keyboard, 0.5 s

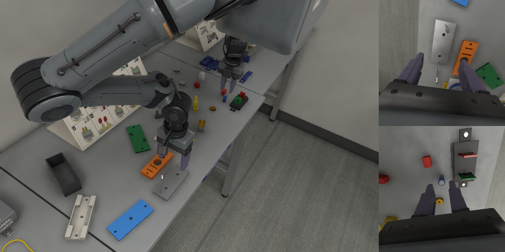R 227 782 1062, 0 100 0, 89 0 -46, 30. L 12 736 614, 0 100 0, -85 0 53, 70. Base. Camera 858, 6 69 72, 100 -8 0

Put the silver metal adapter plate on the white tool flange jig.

L> f81
